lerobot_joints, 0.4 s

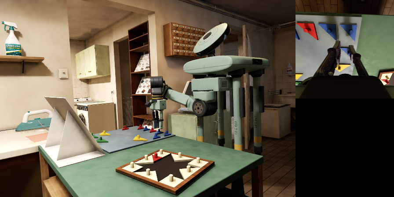R joints 92 103 -63 136 -62 98 45, 504 -103 68, 1 0 -100, -6 100 0, 24. Torso joints 581. Base. Camera 1194 773 294, -58 -81 -6, -81 58 -5
{"j1.pos": 91.9, "j2.pos": 102.6, "j3.pos": -63.4, "j4.pos": 135.6, "j5.pos": -62.3, "j6.pos": 98.1, "j7.pos": 45.4, "grip.pos": 20, "t1.pos": 581.1, "forward.pos": 0.0, "left.pos": 0.0, "turn_left.pos": 0.0}

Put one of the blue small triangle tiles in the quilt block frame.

{"j1.pos": 105.0, "j2.pos": 102.3, "j3.pos": -63.5, "j4.pos": 138.2, "j5.pos": -61.7, "j6.pos": 97.3, "j7.pos": 33.8, "grip.pos": 20, "t1.pos": 580.5, "forward.pos": 0.2, "left.pos": -0.1, "turn_left.pos": 0.0}
